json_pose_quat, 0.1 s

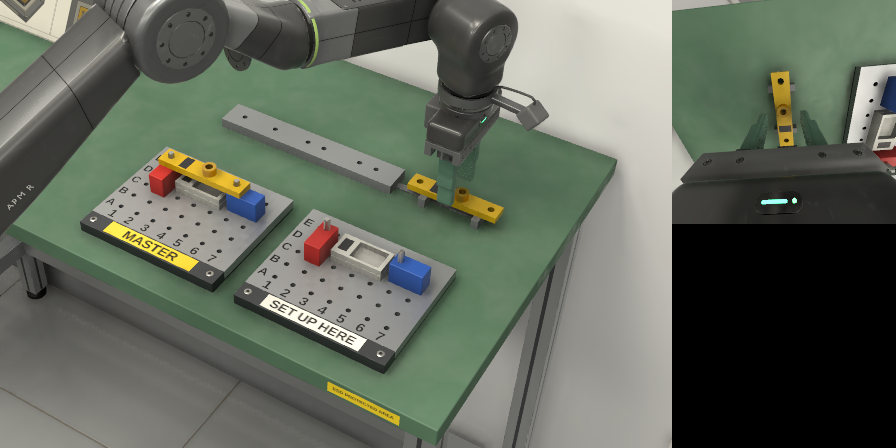R 800 -34 945, 0 0 -100, -90 -44 0, 46. Base. Camera 96 -817 1836, 41 61 -68, 84 -54 2
{"arm": {"position": [0.800, -0.034, 0.945], "rotation": [0.001, 0.848, -0.529, 0.001], "gripper": 0.046}, "base": [0.000, 0.000, 0.000]}

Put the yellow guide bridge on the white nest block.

{"arm": {"position": [0.801, -0.034, 0.928], "rotation": [-0.001, 0.848, -0.529, -0.002]}}
